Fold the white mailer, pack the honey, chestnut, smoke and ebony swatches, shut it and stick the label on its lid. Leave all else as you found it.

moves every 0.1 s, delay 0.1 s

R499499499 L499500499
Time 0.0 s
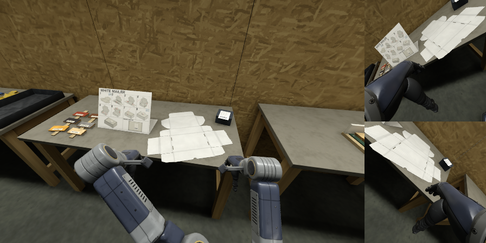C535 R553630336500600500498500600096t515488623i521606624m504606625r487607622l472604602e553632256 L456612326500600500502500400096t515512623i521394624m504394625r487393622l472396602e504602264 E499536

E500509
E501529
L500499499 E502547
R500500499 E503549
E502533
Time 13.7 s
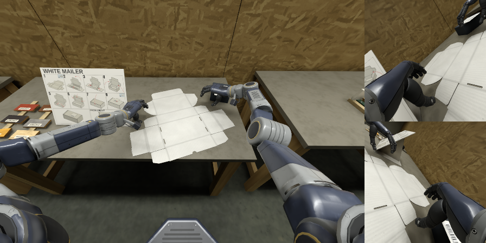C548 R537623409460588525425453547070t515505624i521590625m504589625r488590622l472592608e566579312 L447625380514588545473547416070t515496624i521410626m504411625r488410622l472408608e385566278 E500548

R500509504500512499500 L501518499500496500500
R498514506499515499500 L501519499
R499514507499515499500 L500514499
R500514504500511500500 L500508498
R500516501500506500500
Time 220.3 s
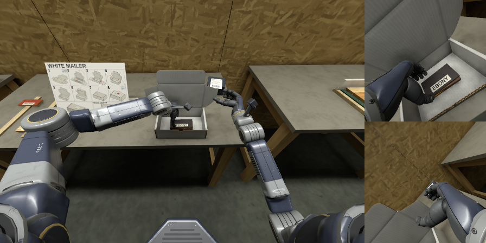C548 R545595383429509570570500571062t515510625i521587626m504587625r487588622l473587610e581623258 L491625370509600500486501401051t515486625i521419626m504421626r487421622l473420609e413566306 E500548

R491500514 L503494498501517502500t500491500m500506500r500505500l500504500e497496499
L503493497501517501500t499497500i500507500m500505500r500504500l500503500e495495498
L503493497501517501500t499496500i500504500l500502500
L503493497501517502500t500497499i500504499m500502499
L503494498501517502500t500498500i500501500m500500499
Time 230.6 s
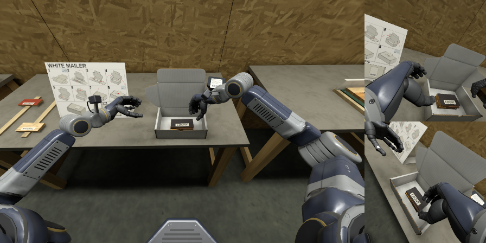C548 R514605359479597487443499582030t515525624i521569625m504570625r487569622l473572609e599578298 L452597362581549531530511405066t515494624i521413625m504413625r487412622l473414610e384590251 E500548

R482511511507485492500 L496500511504487487500
R482512511507485492500 L496499512504487487500
R483519511507486493500 L496499513504487488500
R485527509506488494500e482504508 L497500513504487488500
R491533504503493497500e489509502 L499501516504487487500
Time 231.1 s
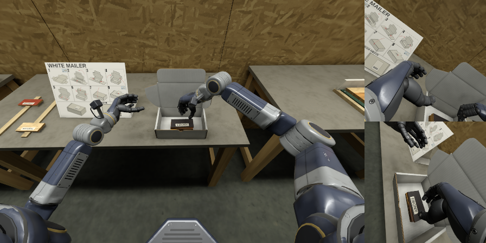C548 R504612367497600497422500562030t515525624i521569625m504570625r487569622l473572609e588576306 L450596370580526555555507417066t515494624i521413625m504413625r487412622l473414610e401611249 E500548

R498534501 L502501521504487488500
R501530499501500500500 L511503531502490492500
R501523499 L519504538501495496500
R500513499 L515501526501498498500
R501507498 L506498509
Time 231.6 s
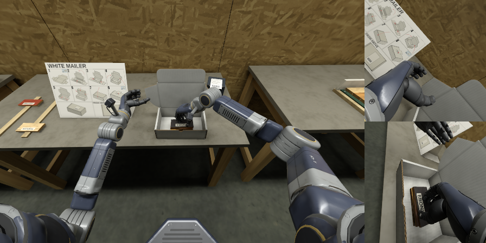C548 R502629368500600500418500557030t515524624i521569625m504570625r487569622l473572609e584583305 L453597386571509570570500429066t515494624i521413625m504413625r487412622l473414610e422622259 E500548

hold
hold
hold
hold
Ri500501501
L501499501
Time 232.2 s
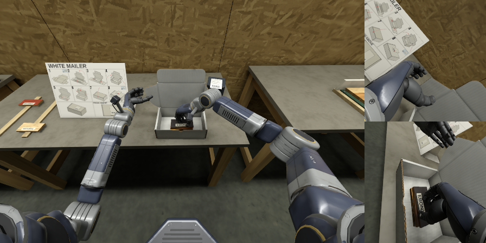C548 R502629369500600500418500557030t515524624i521569625m504570625r487569622l473572609e584583306 L454597389570508571571500429066t515494624i521413625m504413625r487412622l473414610e424622262 E500548

hold
L500500500
hold
Rt499500500
hold
Ri500502500
hold
R501508499
R501511499
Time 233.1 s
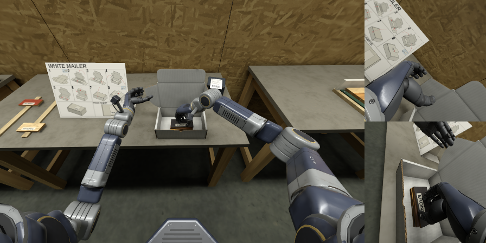C547 R502629369500600500418499557030t515525624i521569625m504570625r487569622l473572609e584583306 L454597389570508571571500429066t515494624i521413625m504413625r487412622l473414610e424622263 E500548

R502513498t500500501i501502501
R502514498
R502515498
R501516498
R501517498
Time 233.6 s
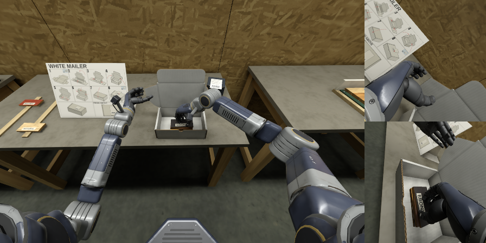C547 R501629369500600501418499557029t515525624i521569625m504570625r487569622l473572609e583584306 L454597389570508571571500429066t515494624i521413625m504413625r487412622l473414610e424622263 E500548

R502517498t500499500
hold
Rt501498500i500503500
Rt501498501
Ri500504501
Rt501498501i500503501
Rt501503500i499499500m500499500 L508499500
Rt501506499i499497500m500498500 L521497498499499500500
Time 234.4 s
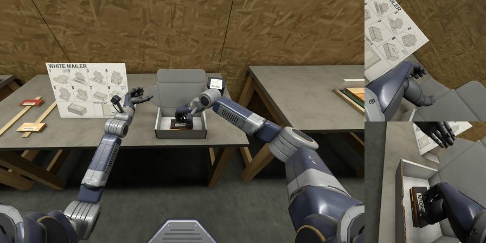C547 R501629370500600501418499557029t515526624i521569625m504570625r487569622l473572609e583584307 L454597389570508571571500429066t515494624i521413625m504413625r487412622l473414610e424622263 E500548

L526496491e518507497
Rt501505500 L521498482
Rt501503500i500498500 L516499476l500498499
Rt501501500 L520499473l500498499
Rt501500500i501500500 L528499476
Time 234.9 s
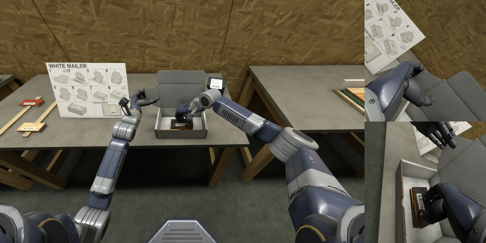C547 R502629370499600501418499557023t515529623i521567625m504568625r487569622l473572609e584584306 L464595382569509572572499431067t515494624i521411625m504413625r487411622l473410609e433626259 E500548

Rt501499501 L535499482l500498499
Rt500498501i500501500m500501500 L534500492
Ri500501501 L534501501l499498499
L527501506i501503500m500503500
R503517497i500500501 L515501504i501504500
